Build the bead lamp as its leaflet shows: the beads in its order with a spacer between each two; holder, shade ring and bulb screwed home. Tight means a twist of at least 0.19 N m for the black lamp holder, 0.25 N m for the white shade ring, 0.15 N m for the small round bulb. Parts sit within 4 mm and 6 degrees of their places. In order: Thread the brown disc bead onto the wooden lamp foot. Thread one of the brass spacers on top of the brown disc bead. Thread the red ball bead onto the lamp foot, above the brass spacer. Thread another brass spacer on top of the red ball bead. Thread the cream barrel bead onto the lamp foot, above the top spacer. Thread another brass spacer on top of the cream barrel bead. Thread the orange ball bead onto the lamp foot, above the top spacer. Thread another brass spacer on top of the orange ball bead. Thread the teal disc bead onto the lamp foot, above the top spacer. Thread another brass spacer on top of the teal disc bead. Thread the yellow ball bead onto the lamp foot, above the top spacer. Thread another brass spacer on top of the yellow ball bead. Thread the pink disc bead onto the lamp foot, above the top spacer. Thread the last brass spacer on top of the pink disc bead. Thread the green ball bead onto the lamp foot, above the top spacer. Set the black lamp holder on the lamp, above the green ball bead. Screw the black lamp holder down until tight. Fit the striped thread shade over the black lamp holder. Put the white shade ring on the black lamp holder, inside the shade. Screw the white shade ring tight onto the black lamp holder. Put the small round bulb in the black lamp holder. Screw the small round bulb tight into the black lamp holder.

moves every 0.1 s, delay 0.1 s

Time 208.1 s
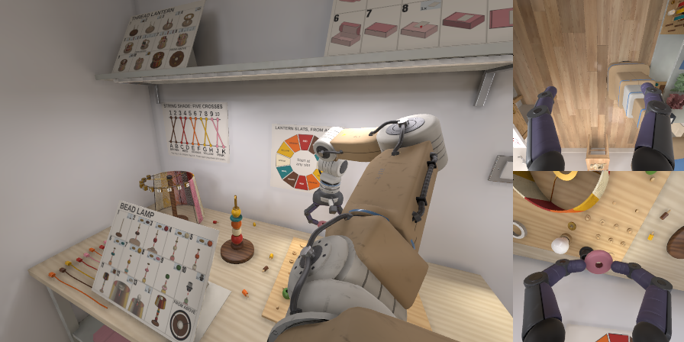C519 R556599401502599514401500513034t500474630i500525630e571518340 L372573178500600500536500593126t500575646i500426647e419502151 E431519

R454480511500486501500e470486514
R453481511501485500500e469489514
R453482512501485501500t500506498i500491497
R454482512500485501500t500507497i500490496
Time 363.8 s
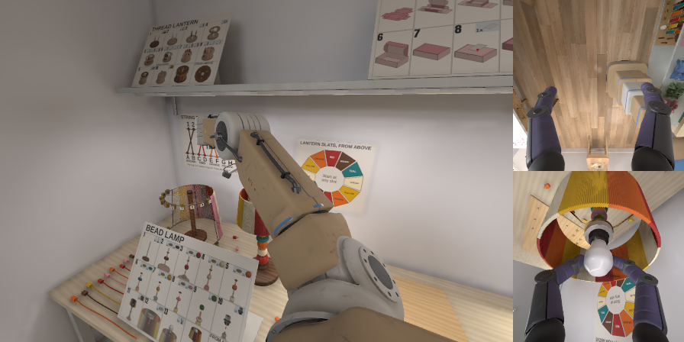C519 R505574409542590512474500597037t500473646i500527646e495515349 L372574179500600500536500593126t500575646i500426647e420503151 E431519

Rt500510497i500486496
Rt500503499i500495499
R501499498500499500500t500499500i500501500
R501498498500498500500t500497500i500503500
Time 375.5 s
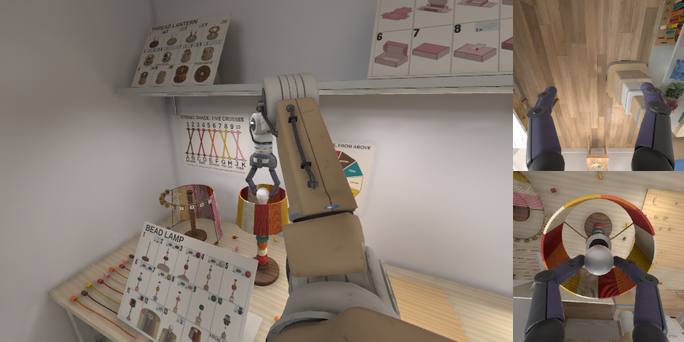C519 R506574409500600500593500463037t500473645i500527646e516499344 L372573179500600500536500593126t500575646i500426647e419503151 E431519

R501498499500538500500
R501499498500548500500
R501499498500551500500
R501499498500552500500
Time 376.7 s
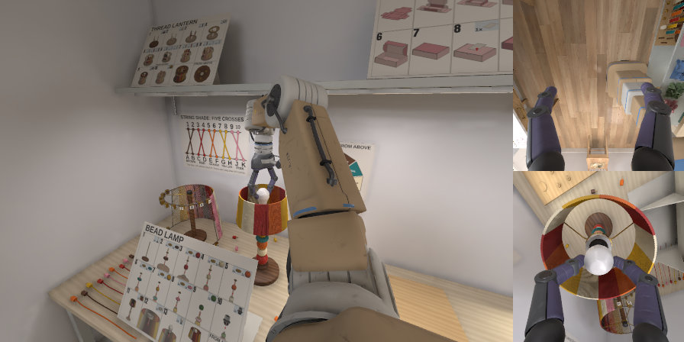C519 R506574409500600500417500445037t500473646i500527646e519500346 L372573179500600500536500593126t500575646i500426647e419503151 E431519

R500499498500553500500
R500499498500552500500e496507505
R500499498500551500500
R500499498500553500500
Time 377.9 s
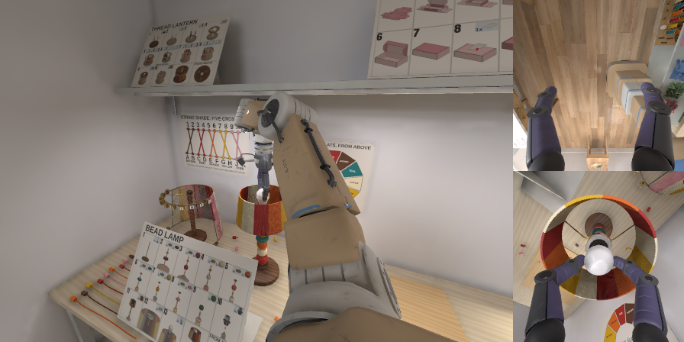C519 R506575409500600500480500598037t500474646i500527646e517508352 L371573178500600500536500593126t500575646i500426647e419503151 E431519

Rt500508498i500488497
Rt500499500i500499500
R500498499500497500500t500498500i500502500
R500499499500494500500t500496500i500504500
R501499498501488500500t500493500i500507500
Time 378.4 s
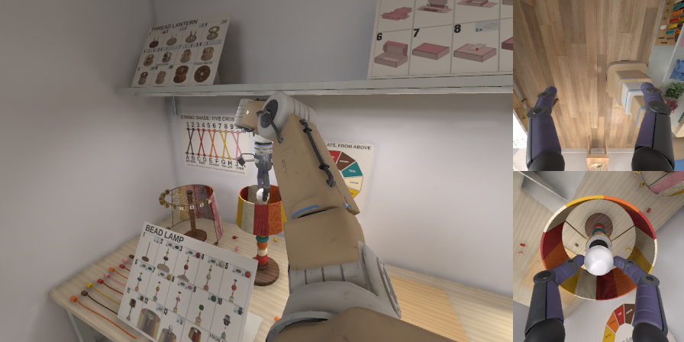C519 R506575409500600500479500598040t500472646i500529647e516508352 L372573178500600500536500593126t500575646i500426647e419503151 E431519

R501498498501479500500t500492500
R501498499500466500500t500495500i500504500
R501498498500454500500t500499500i500501500
R501498498500450500500
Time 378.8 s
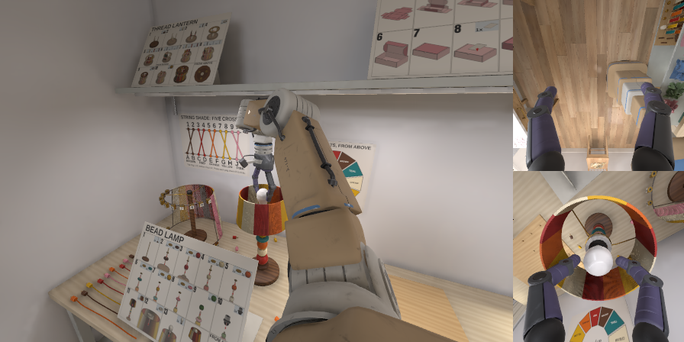C519 R506575409500600500442500582054t500464646i500535646e517506351 L372573178500600500536500593126t500575646i500426647e419503151 E431519

R501498498500448500500
R501498498500448500500
R501498499500449501500
R501498499500449501500
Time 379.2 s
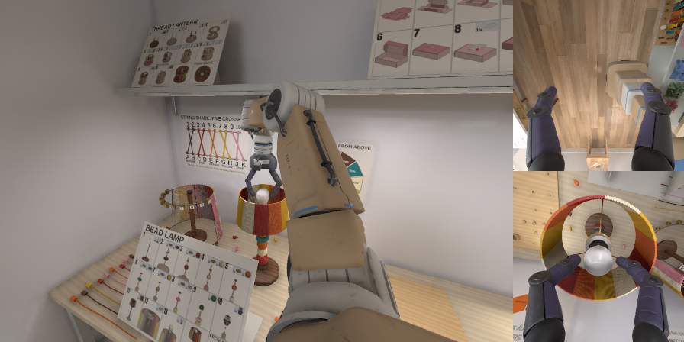C519 R506575409500600499402501518054t500465646i500535646e519503348 L372573179500600500536500593126t500575646i500426647e419503151 E431519

R501498498501449500500
R501498498501448500500
R500498498500448500500
R500498498500450500500
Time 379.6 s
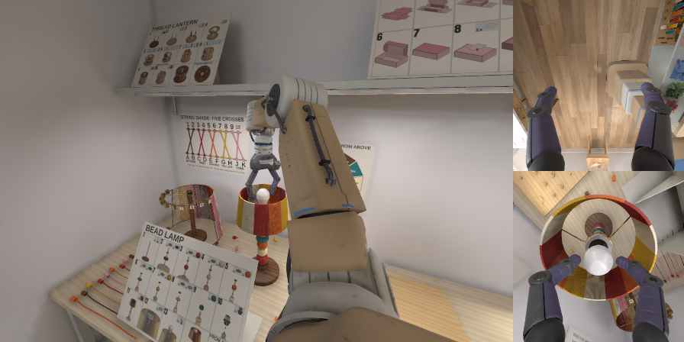C519 R506575409500600500417500445054t500465646i500535646e519500346 L372573179500600500536500593126t500575646i500426647e419503151 E431519

R501498499500452500500
R501498499501471501500
R501498498501490501500
R501498498500499500500
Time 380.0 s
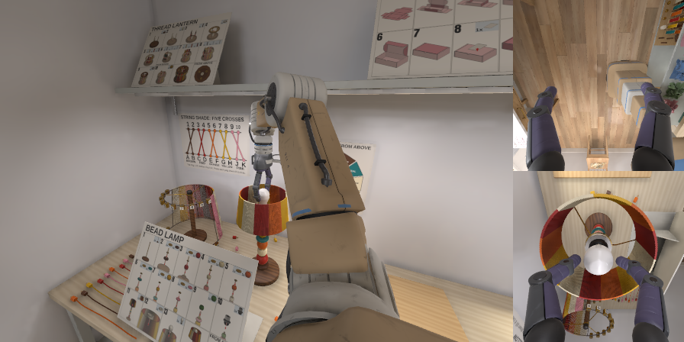C519 R506575409500600500457500410054t500465646i500535646e518499345 L372574179500600500536500593126t500575646i500426647e419503151 E431519

hold
hold
Rt500506500i500494500
Rt500502500i500497500
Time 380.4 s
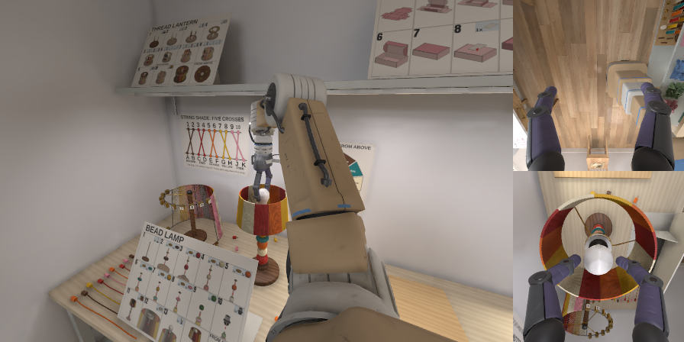C519 R506575409500600500458500409053t500465646i500535646e518499345 L372573179500600500536500593126t500575646i500426647e419503151 E431519

Rt500507499i500489498
Rt500505500i500495500
Ri500496500
Rt500501500
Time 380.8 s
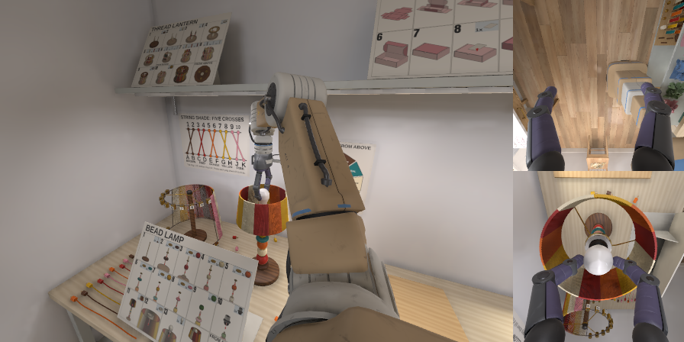C519 R506575409500600500458500409040t500471646i500528646e518499345 L372573179500600500536500593126t500575646i500426647e419503151 E431519

Rt500507498i500489497
Rt500513496i500480494
R501498498500502500500t500516495i500476492
R501498498500512500500
R501498499501524500500t500517495i500476492
R501498499501537500500
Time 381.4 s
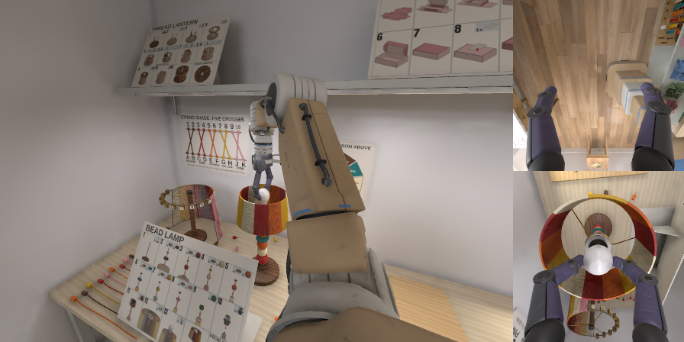C519 R506575409500600500447500415037t500472645i500526646e518499345 L372574179500600500536500593126t500575646i500426647e419503151 E431519

R501499498500546500500
R501499498500550500500
R501499498500550500500
R501499498500550500500
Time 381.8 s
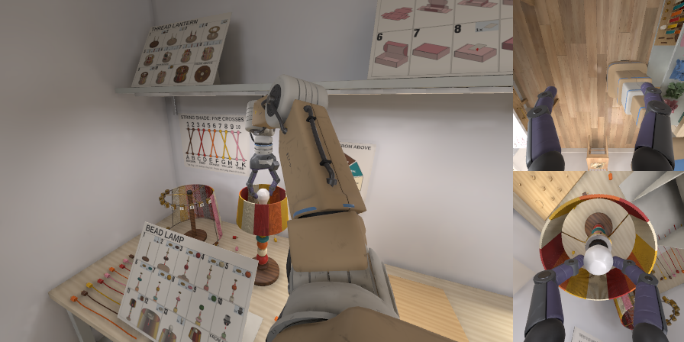C519 R506575409500600500409500459037t500473645i500526646e519500346 L372573179500600500536500593126t500575646i500426647e419503151 E431519

R501499498500549500500
R501499498500540500500
R500499498500533500500
R500499498500525500500
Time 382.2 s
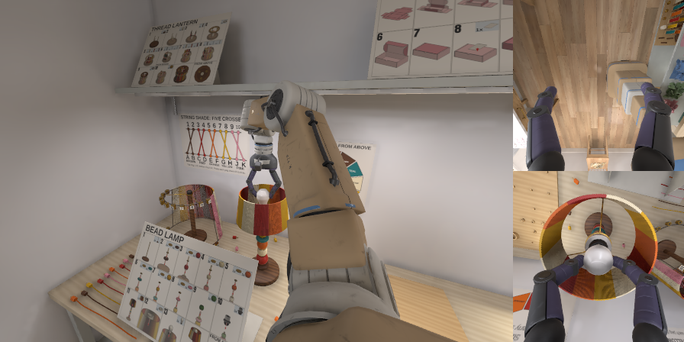C519 R506575409500600500405500532037t500473645i500526646e519503349 L372573178500600500536500593126t500575646i500426647e419503151 E431519

R501499498500520500500e497502501
R501499498500518500500
R500500497500518500500
R500500498500518500500
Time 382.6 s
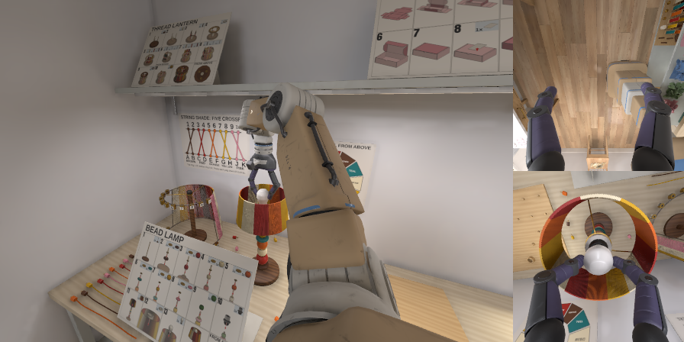C519 R506575409500600500420500560037t500473645i500526646e519504349 L372573179500600500536500593126t500575646i500426647e419503151 E431519

R501499498500517500500
R500499498500517500500
R500500498500518500500
R500499498500518500500
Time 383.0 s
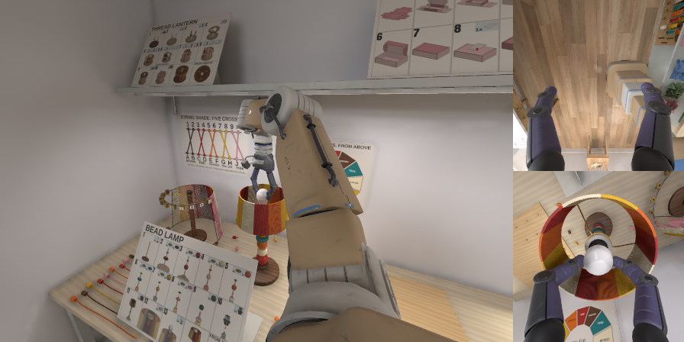C519 R506575409500600500438500579037t500473645i500526646e518505350 L372573179500600500536500593126t500575646i500426647e419503151 E431519

R501499497500517500500
R501500498500513500500
R501498498500496500500
R501498498
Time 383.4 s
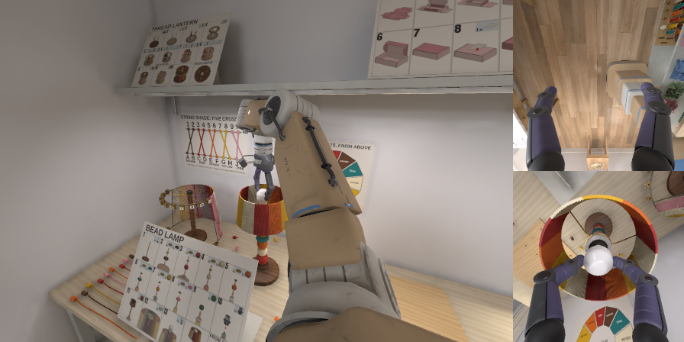C519 R506575409500600500455500589037t500473645i500526646e518507351 L372573179500600500536500593126t500575646i500426647e419503151 E431519

hold
hold
hold
R500499498500504500500
R501499498501508500500
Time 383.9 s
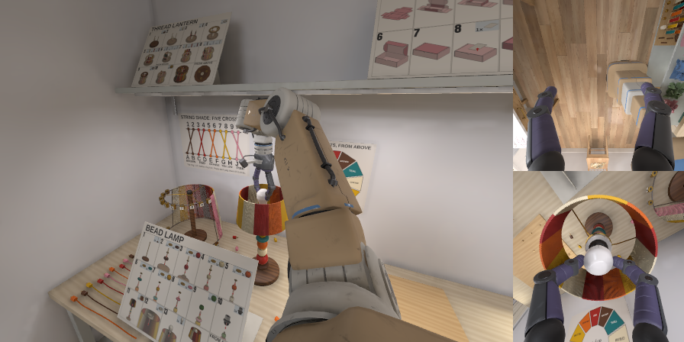C519 R506575409500600500449500586037t500473645i500526646e518506351 L372573178500600500536500593126t500575646i500426647e419503151 E431519

R501498498501506500500
hold
R501499498500501500500
hold
Rt500512497i500481495
Rt500504499i500493499
Rt500499500i500501500
Rt500497500i500503500
Rt500495500i500504500
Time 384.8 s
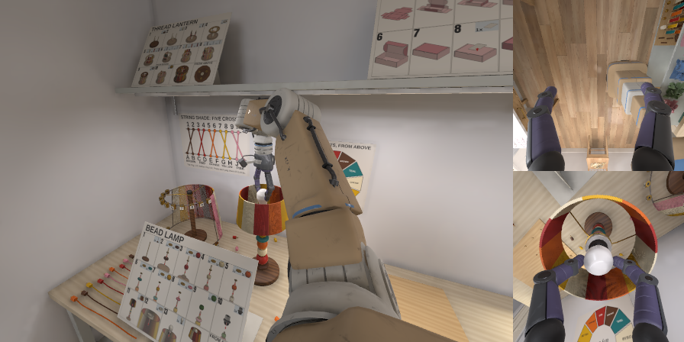C519 R506575409500600500456500590039t500472646i500527646e518506351 L372573179500600500536500593126t500575646i500426647e419503151 E431519

Rt500487500i500513500
R500498498t500489500
Rt500493500i500508500
hold
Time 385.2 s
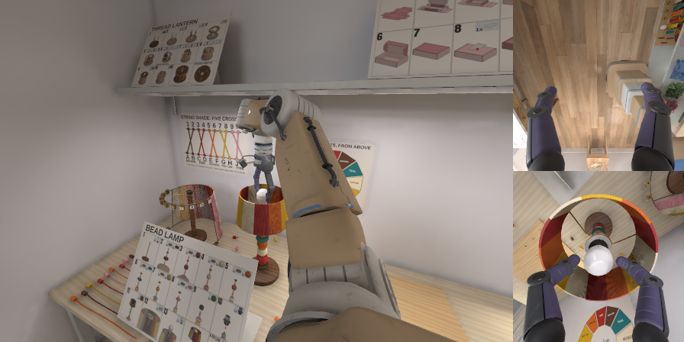C519 R506575409500600500456500590060t500461646i500537647e518506351 L372573179500600500536500593126t500575646i500426647e419503151 E431519

hold
hold
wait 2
R501494498502499497500
R500490498504498493500
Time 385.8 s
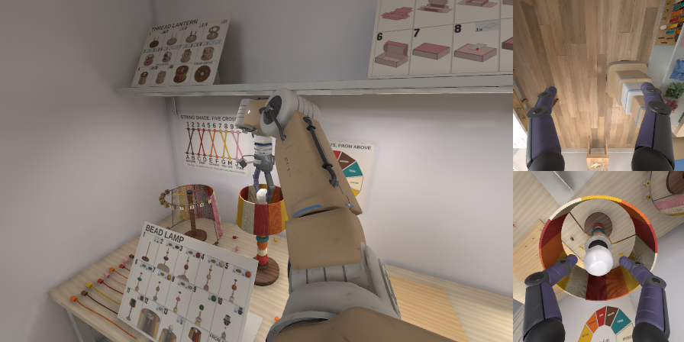C519 R506575409501600501456500590064t500459646i500540646e518506351 L372573179500600500536500593126t500575646i500426647e419503151 E431519

R499484496506496488500
R500480493507494486500
R502477484507492487500
R504477472506490489500
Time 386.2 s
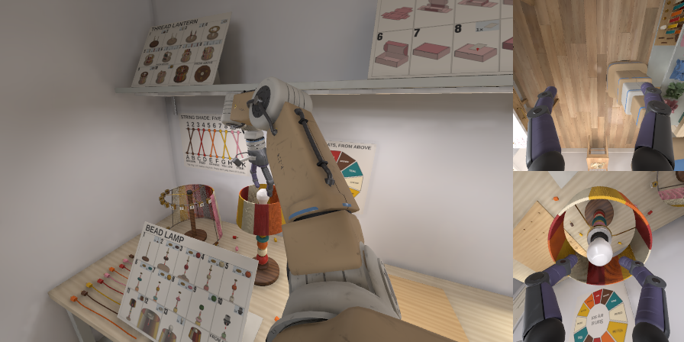C519 R506569409515598509451500587064t500459646i500540646e513502346 L372573178500600500536500593126t500575646i500426647e419503151 E431519

R508483458504489494500
R510491448502489498500
R510495446500489499500
R509496446499489499500e541492482
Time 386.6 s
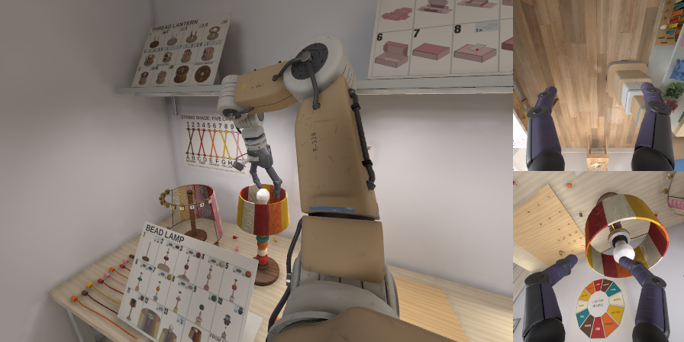C519 R509563393523595520438499578064t500459646i500540646e527490336 L372573179500600500536500593126t500575646i500426647e419503151 E431519

R508497449498491500500e536497486
R507498457498492500500e528500488
R506498467498494500500e519500491
R504498479498497500500e510501496
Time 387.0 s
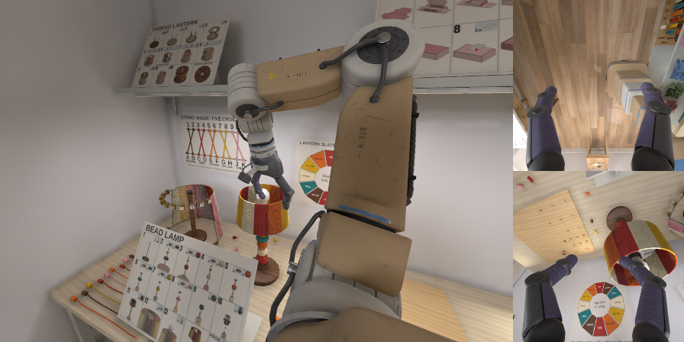C519 R512562372520595524426499567064t500459646i500540646e544488329 L372573179500600500536500593126t500575646i500426647e419503152 E431519

R502499489
hold
R500499498499500500500
hold
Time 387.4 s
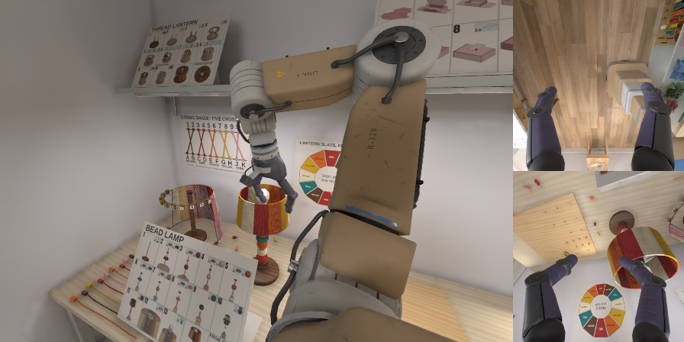C519 R513562368520595523425500566064t500459646i500540646e547488327 L371573179500600500536500593126t500575646i500426647e419503152 E431519

hold
hold
hold
hold
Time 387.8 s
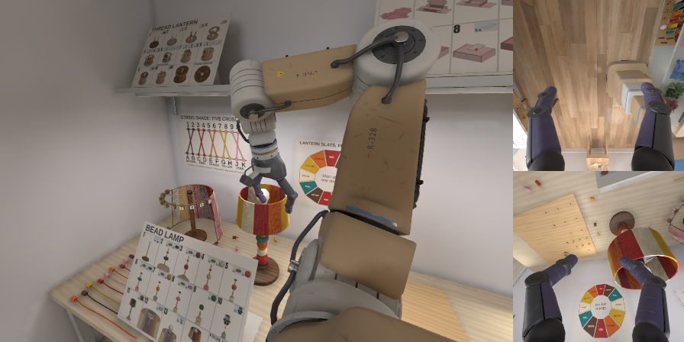C519 R513562367520595522425500566064t500459646i500540646e547488327 L372573179500600500536500593126t500575646i500426647e419503152 E431519

hold
hold
hold
hold
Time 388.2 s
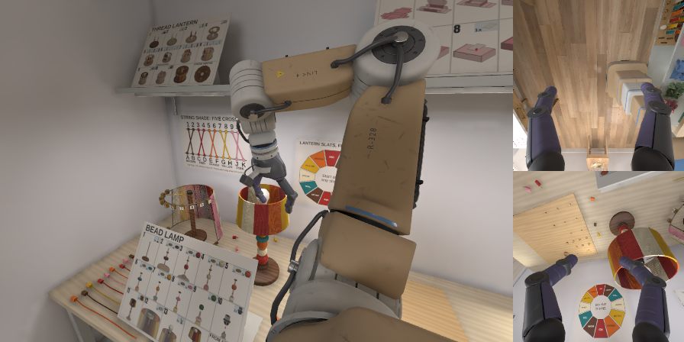C519 R513562367520595522425500566064t500459646i500540646e547488327 L371573179500600500536500593126t500575646i500426647e419503152 E431519

done
